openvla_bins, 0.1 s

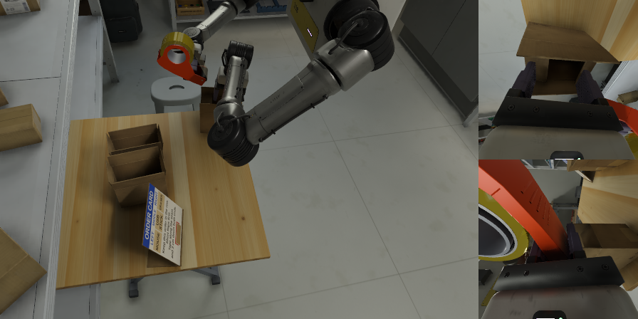R -166 -292 1178, 2 82 -57, -29 55 78, 30. L -40 -213 1184, -23 58 78, -97 -13 -19, 71. Base. Camera 1079, 7 -60 -80

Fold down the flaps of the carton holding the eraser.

132 125 139 129 127 129 0 123 128 127 127 132 125 254 128 128 128
